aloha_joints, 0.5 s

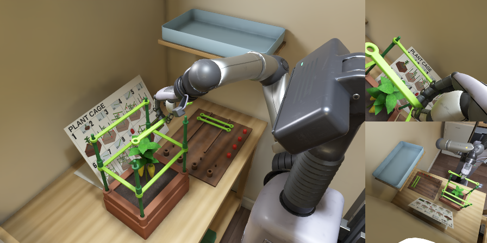R joints 133 46 92 117 -89 -97 75, 422 -77 1178, 7 -1 -100, 99 -11 7, 6, tips 13 29 104, 19 48 105, 8 48 105, -8 29 55. Torso joints 737. Base. Camera 87 392 1657, 39 -65 -65, -85 -52 1
[2.319, 0.807, 1.603, 2.035, -1.549, -1.686, 1.312, 0.08, 0.013, 0.029, 0.104, 0.019, 0.048, 0.105, 0.008, 0.048, 0.105, -0.008, 0.029, 0.055, 0.737, 0.000, 0.000, 0.000]

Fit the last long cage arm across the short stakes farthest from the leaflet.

[2.301, 0.761, 1.606, 2.068, -1.548, -1.656, 1.372, 0.00, 0.016, 0.053, 0.094, 0.017, 0.036, 0.100, 0.005, 0.036, 0.099, -0.008, 0.029, 0.055, 0.737, 0.000, 0.000, 0.000]
